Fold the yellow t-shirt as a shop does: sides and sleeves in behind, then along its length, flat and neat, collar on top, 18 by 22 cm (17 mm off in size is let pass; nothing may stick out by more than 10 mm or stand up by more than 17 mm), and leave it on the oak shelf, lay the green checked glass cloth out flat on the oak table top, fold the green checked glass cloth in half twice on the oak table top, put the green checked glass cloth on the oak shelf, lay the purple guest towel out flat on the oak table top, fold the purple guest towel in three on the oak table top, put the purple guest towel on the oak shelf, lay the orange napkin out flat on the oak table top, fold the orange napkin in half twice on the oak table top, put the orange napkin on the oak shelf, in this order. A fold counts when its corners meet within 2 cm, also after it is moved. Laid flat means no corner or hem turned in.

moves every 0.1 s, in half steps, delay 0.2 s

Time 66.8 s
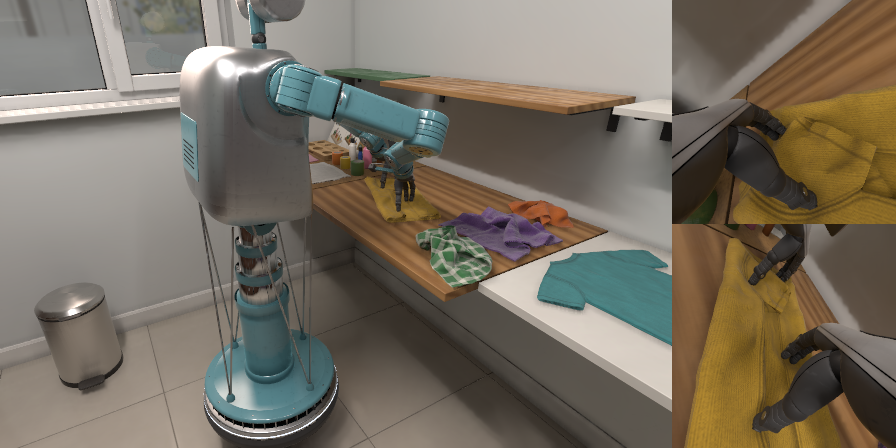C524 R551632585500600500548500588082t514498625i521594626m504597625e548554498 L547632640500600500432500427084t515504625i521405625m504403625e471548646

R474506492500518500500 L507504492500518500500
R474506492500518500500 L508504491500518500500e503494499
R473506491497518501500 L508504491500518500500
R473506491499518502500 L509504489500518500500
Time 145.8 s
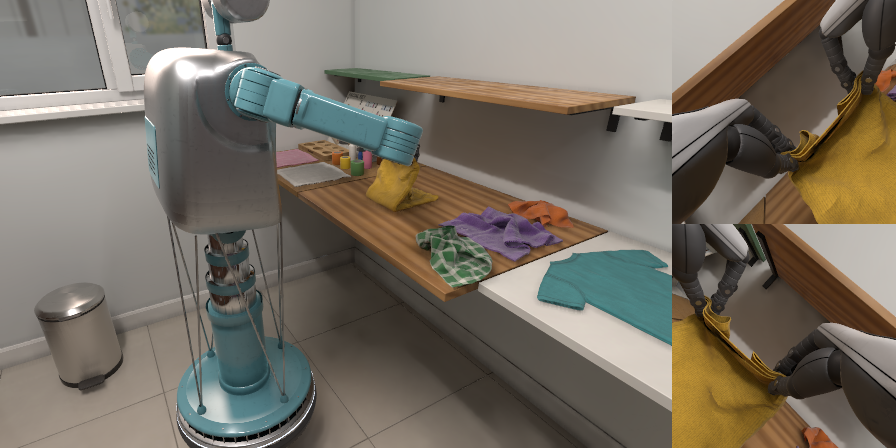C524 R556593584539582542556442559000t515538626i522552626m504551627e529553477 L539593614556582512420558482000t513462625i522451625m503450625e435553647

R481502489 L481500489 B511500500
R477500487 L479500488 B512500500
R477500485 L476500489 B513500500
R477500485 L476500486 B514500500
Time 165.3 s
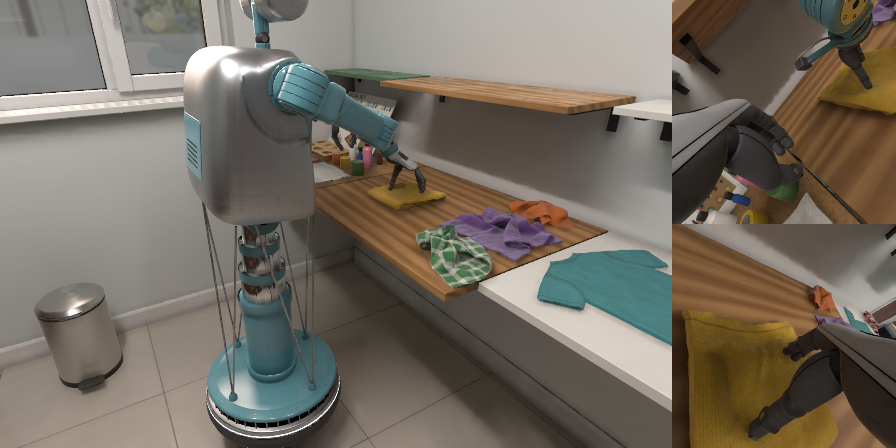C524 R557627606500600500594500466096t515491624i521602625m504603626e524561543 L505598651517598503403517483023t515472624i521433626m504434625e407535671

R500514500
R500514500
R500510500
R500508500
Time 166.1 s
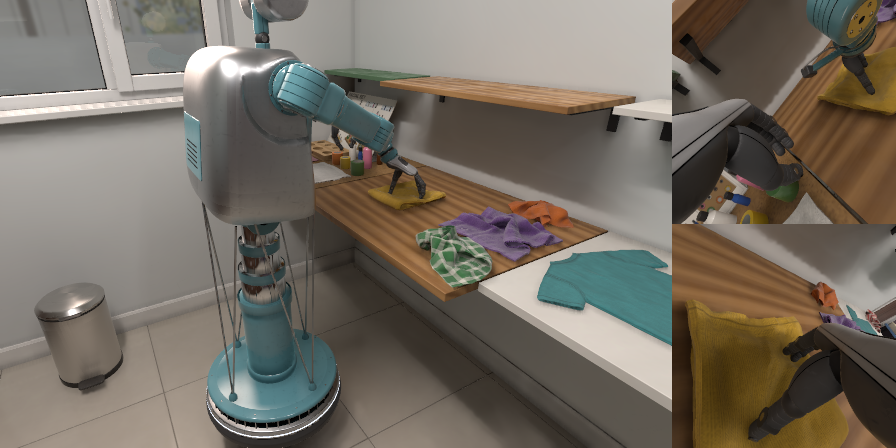C524 R557631606501600500594500466096t514491624i521602625m504603625e522563544 L505598651517598503403517483023t515472624i521433626m504434625e407535671

hold
R498506499500496500500
R495506497500490500500
R492506493499486502500t501502501
R491506492499482502500e525504475
R488506493500480500500t499501500
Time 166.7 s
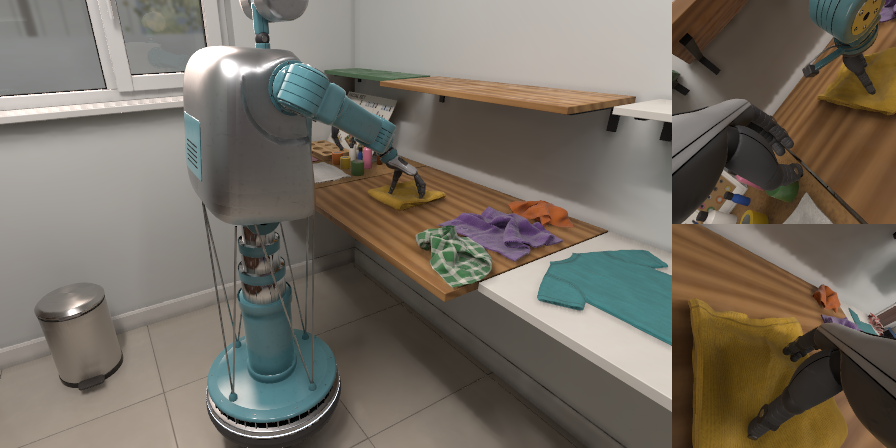C524 R556631605501600500595499470096t516492624i521602625m504603625e523563543 L505598651517598503403517483023t515472624i521433626m504434625e407535671

R487506490500480500500
R487506490499480502500t498500500 L500500500
R487506490499480502500t497499500
R486506492500478500500
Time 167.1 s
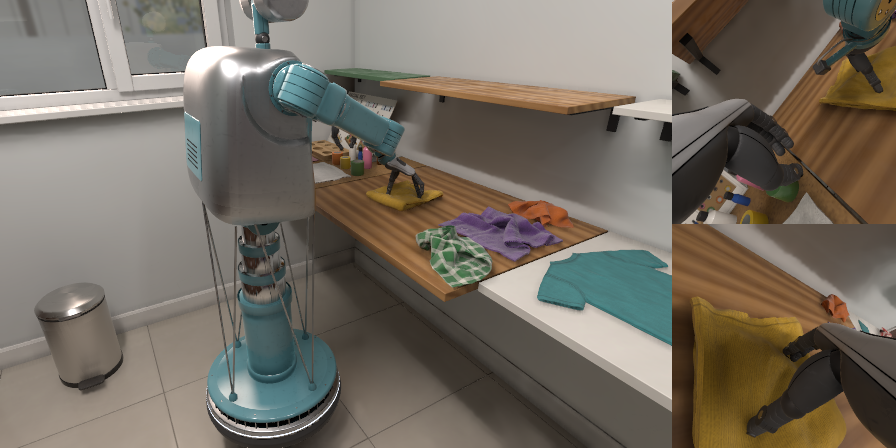C524 R554631604500600501599500483095t518493624i521603625m504603625e528564538 L505598651517598503403517483023t515472624i521433626m504434625e407535671

R488506493500478500500t496500500
R489506491497478501500
R487506490497480501500t497500500
R487506490500480500500i499499499m500498500
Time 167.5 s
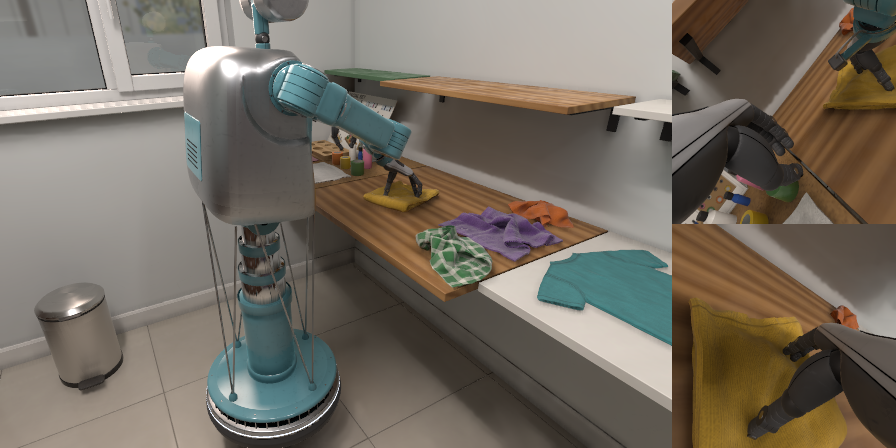C524 R552631603500600501600500498096t516492624i521603625m504603625e532565532 L505598651517598503403517483023t515472624i521433626m504434625e407535671

R488506493500478500500i499499499
R488506493499478502500i499499499
R489506491499478502500i500502498e515494481
R487506490500478500500i501505498
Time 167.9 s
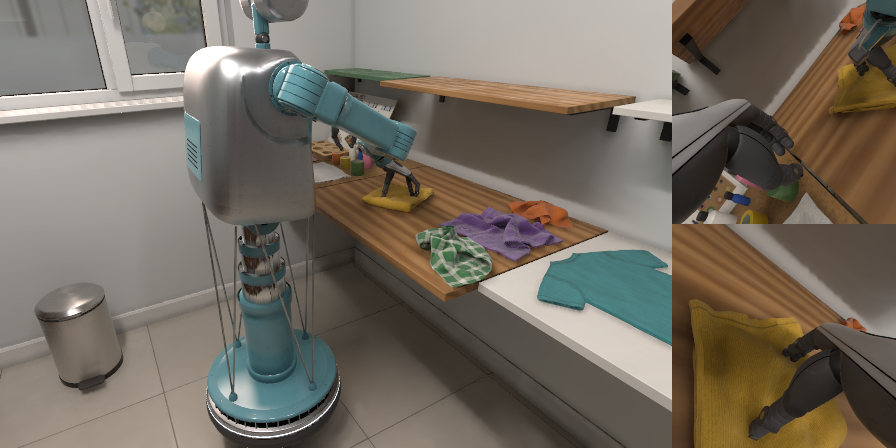C524 R549631602500600500599500513094t515492624i520599626m504602625e535565528 L505598651517598503403517483023t515472624i521433626m504434625e407535671

R487506490500480500500i501506497
R486506492500480500500i501507497
R489506491498478499500i501508496
R489506491497478501500i501508496m500500501
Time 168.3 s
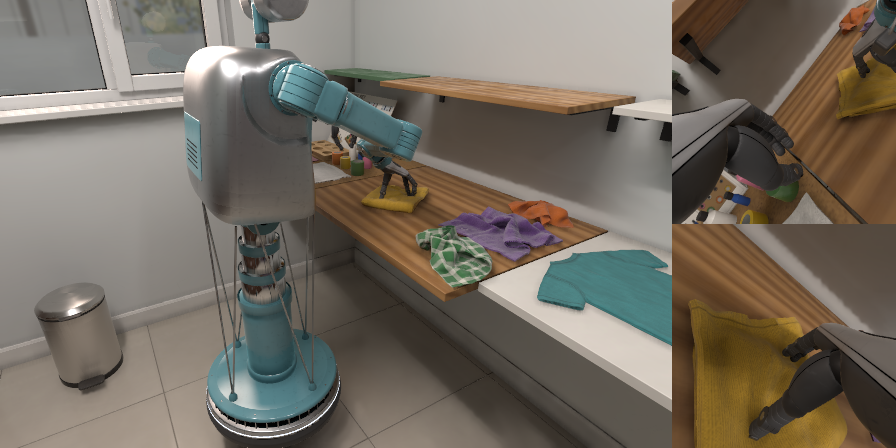C524 R547631600500600501596500527094t515492624i521601626m504602625e538564524 L505598651517598503403517483023t515472624i521433626m504434625e407535671

R489506491499480502500t499499500i501508496
R488506493500478500500i501507496
R489506491500478500500i501506496
R489506491500478500500
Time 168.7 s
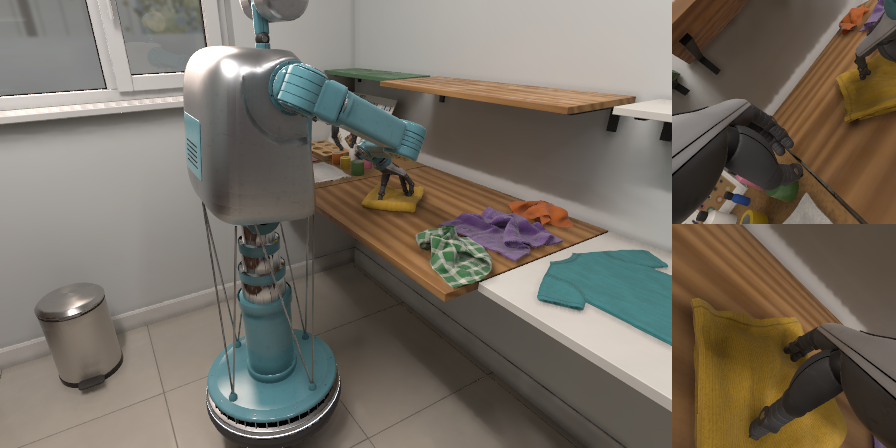C524 R545631599500600500591500542096t515492624i521605624m504603626e540564520 L505598651517598503403517483023t515472624i521433626m504434625e407535671

R489506491500480500500t500501500i500501499m501500500e511492485
R489506491499480502500t500508502i499493504m500496500
R489506491499478502500t500509502i499490505
R489506491500478500500t500506501i499492503
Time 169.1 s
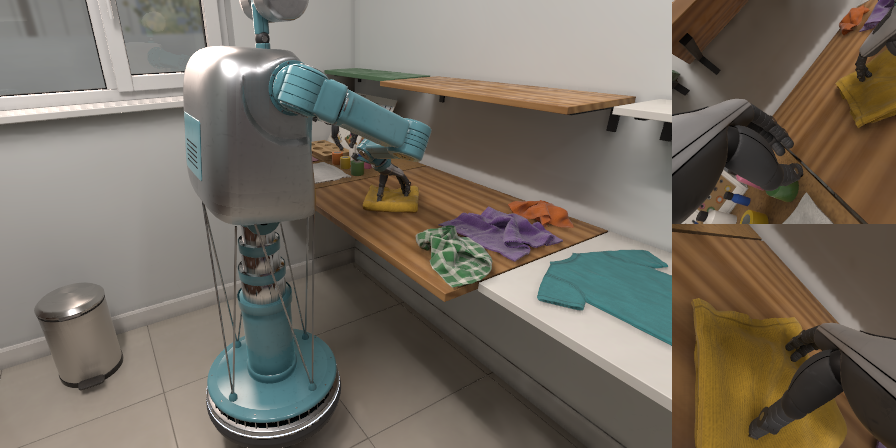C524 R543631598500600501584499555096t515493624i522610622m504603626e542562516 L505598651517598503403517483023t515472624i521433626m504434625e407535671

R489508491500478500500t499502500i500497501m500498500
R492508491498480499500t499499499
R491508491498480499500t498498499
R489508491500478500500
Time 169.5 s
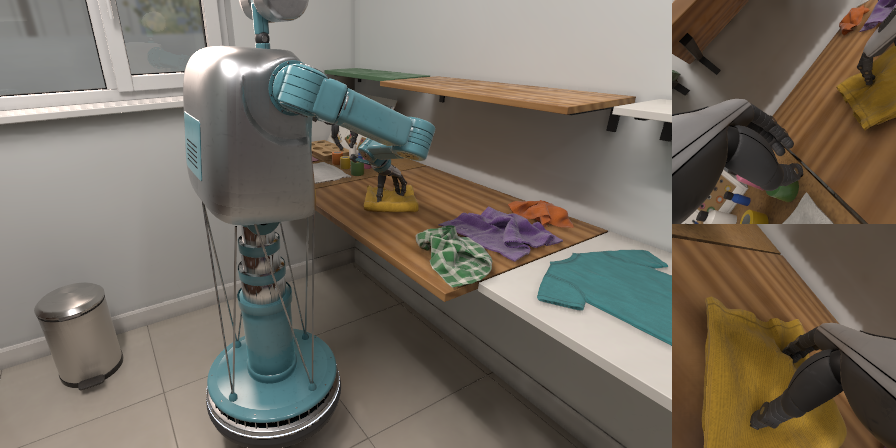C524 R541631597500600501574500567087t517499626i521601626m504600625e544561513 L505598651517598503403517483023t515472624i521433626m504434625e407535671

R489508491500478500500
R489508491500478500500
R491508492500478500500
R491508491500480500500e509488489
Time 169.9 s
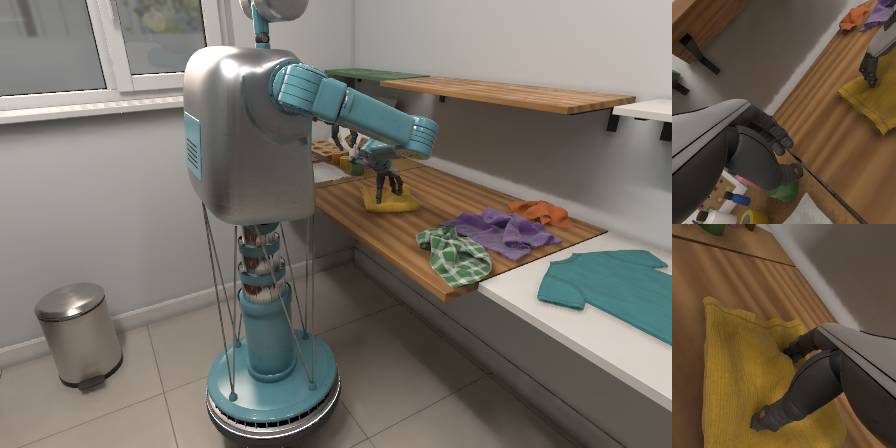C524 R539631596500600500564500577088t516498625i521602625m504601625e545560510 L505598651517598503403517483023t515472624i521433626m504434625e407535671

R491506491500480500500
R490508490498478499500t499499500
R491508491498478499500
R491508491500480500500
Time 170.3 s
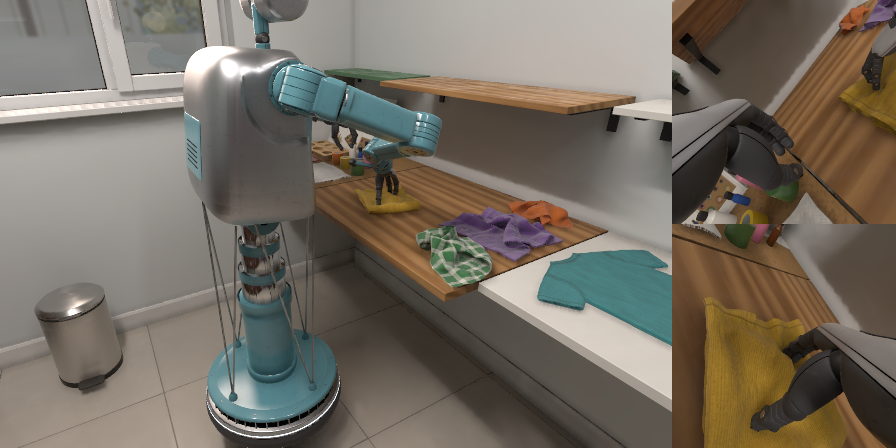C524 R537631595500600500551500586088t516498625i521602625m504601625e547557508 L505598651517598503403517483023t515472624i521433626m504434625e407535671

R491508492500482500500
R492506493500484500500
R494506494500488500500
R497508494500492500500
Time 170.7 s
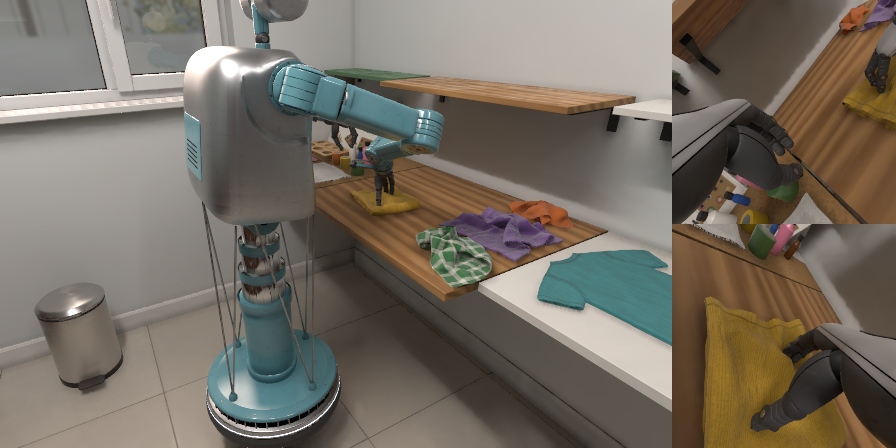C524 R535631594500600500539500592088t516498625i521602625m504601625e548555507 L505598651517598503403517483023t515472624i521433626m504434625e407535671

hold
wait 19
R497508496500498500500
R497508496500496500500
R497508494499490502500
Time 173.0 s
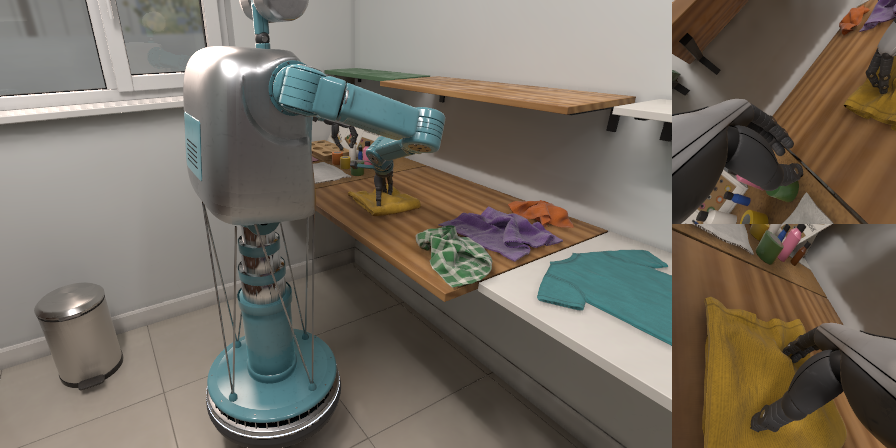C524 R535631593500600500535500594088t516498625i521602625m504601625e549554506 L505598651517598503403517483023t515472624i521433626m504434625e407535671

R495508493500484500500
R493506492500482500500
R493506492500480500500
R493508492500478500500
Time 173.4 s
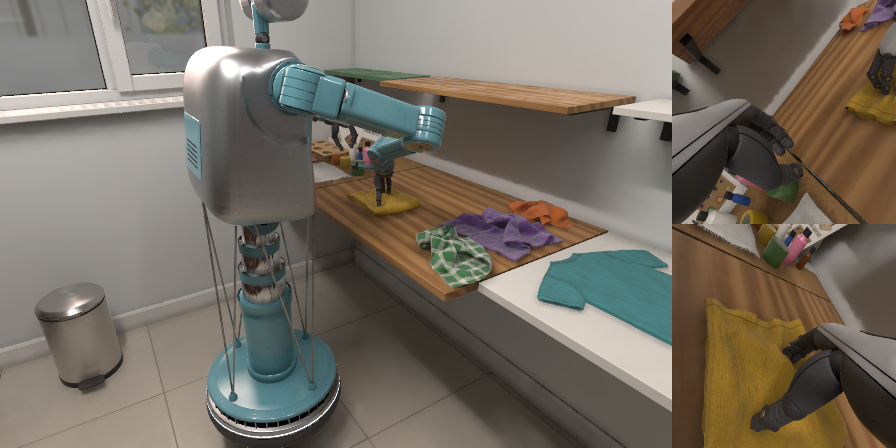C524 R534631593500600500528500596088t516498625i521602625m504600625e549553506 L505598651517598503403517483023t515472624i521433626m504434625e407535671

R492508493500478500500
R492506493500478500500
R493506492500478500500e505478507
R495508493500478500500
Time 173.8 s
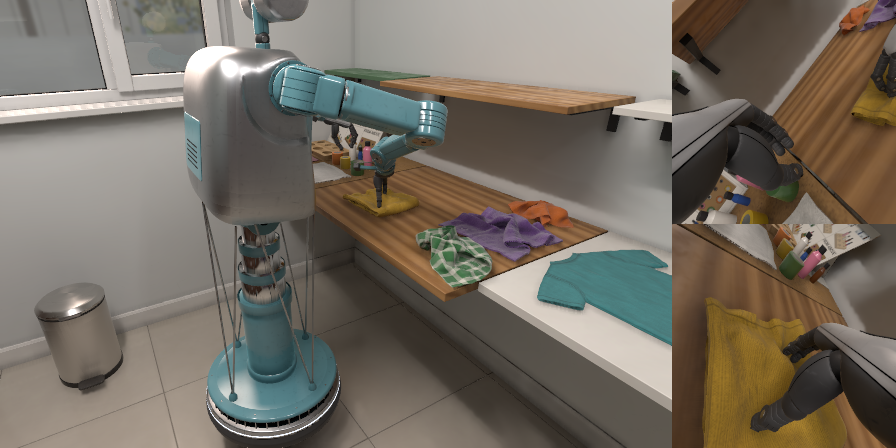C524 R532631592500600500514500599088t516498625i521602625m504600625e550550506 L505598651517598503403517483023t515472624i521433626m504434625e407535671

R495508493500478500500
R493508492500478500500
R492508493499478502500
R494506494499478502500
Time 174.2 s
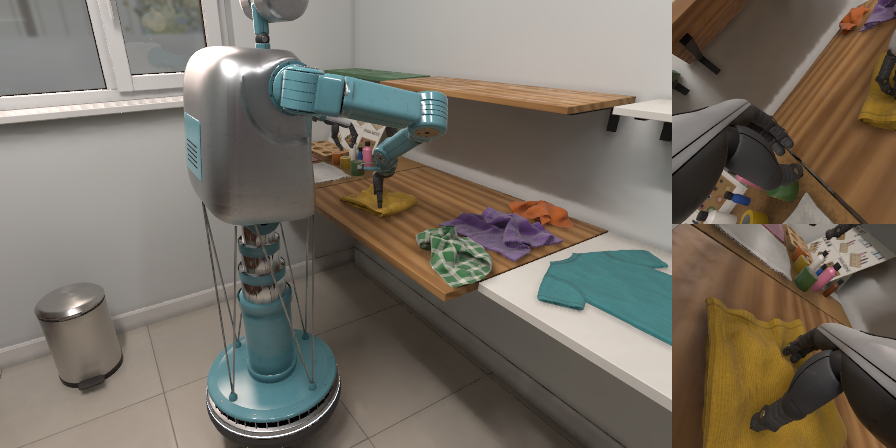C524 R531631591500600500498500600088t516498625i521602625m504600625e551545508 L504598651517598503403517483023t515472624i521433626m504434625e407535671

R495508493500478500500
R495508493500478500500
R494506494500478500500
R494508494500478500500
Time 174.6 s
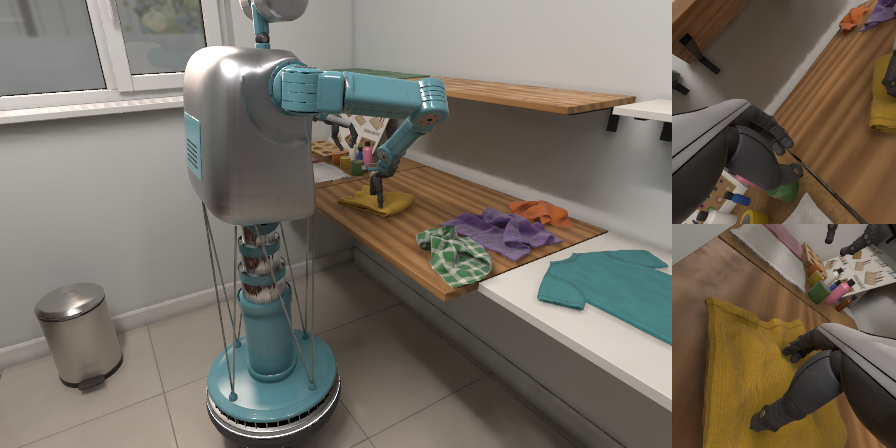C524 R530631591500600500483500599088t516497625i521602625m503600625e551538513 L505598651517598503403517483023t515472624i521433626m504434625e407535671

R497508494500480500500
R498506495500482500500e480462548
R498506495500482500500e485480531
R498506495500482500500e494496510
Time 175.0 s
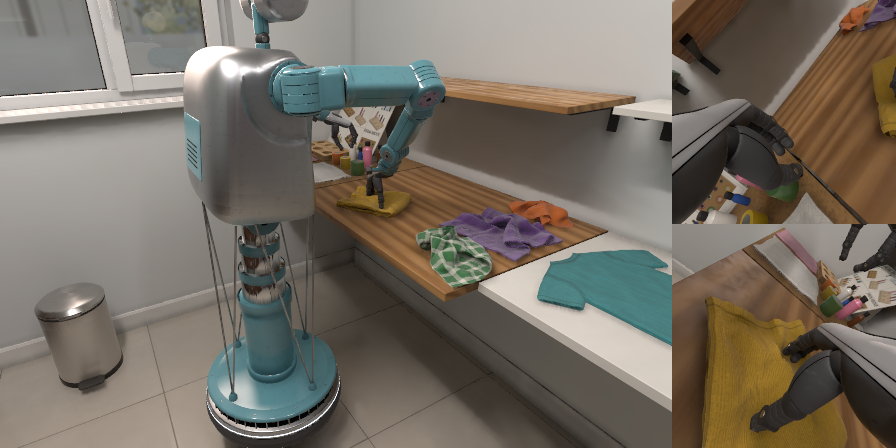C524 R528631590500600500468500595089t516497625i521602625m503600625e549529522 L505598651517598503403517483023t515472624i521433626m504434625e407535671

R497506494500480500500e498506503
R496508495499478502500
R497508496499478502500e498508503
R497506496500478500500e500508500
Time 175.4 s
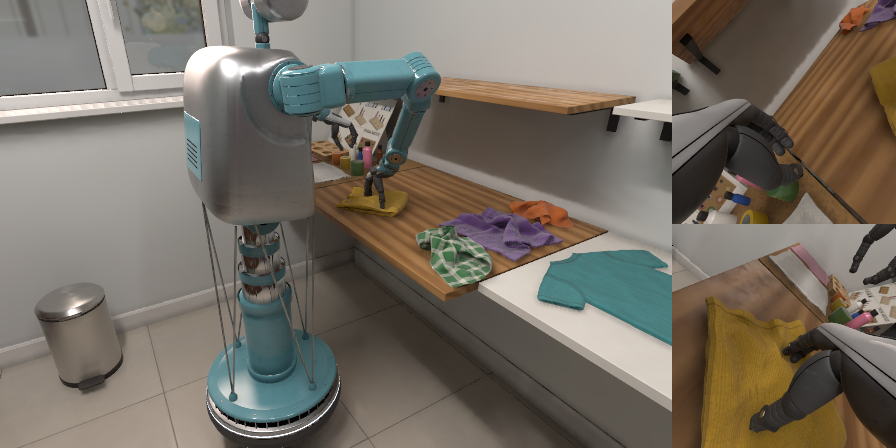C524 R528631589500600501456500590089t517497625i521602625m503600625e547526526 L505598651517598503403517483023t515472624i521433626m504434625e407535671

R498506495500478500500
R498506495500478500500
R497506496500478500500e500512500
R496506495500478500500
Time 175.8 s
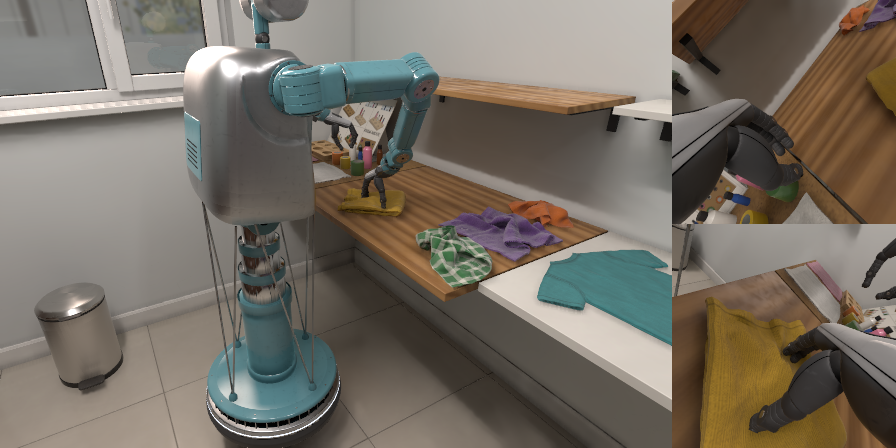C524 R527631589500600500443500582089t517496625i521602625m503600625e546526528 L505598651517598503403517483023t515472624i521433626m504434625e407535671

R497506496500478500500e501516498
R497506498500478500500
R497506498499478502500e501520498
R497506498501478503500
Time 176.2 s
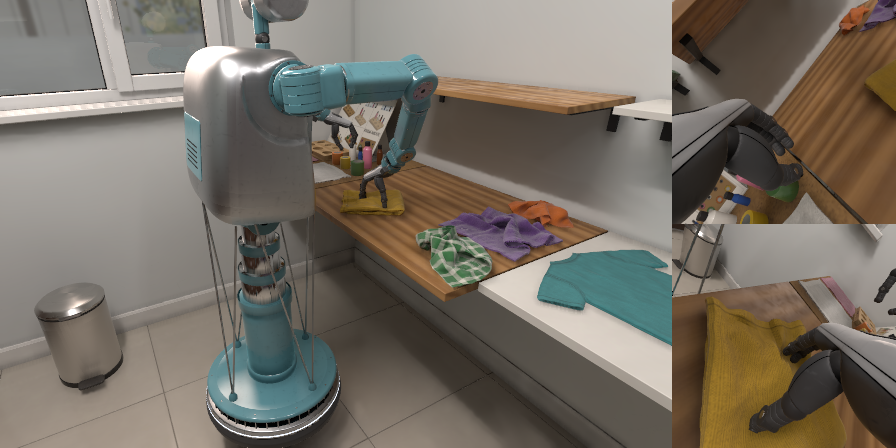C524 R526631588501600500431500572089t517496625i521602625m503600625e546527529 L505598651517598503403517483023t515472624i521433626m504434625e407535671

R499506497502478501500e502522497
R499506497500478500500e500520496
R499506497500478500500
R501506498500478500500e498524499
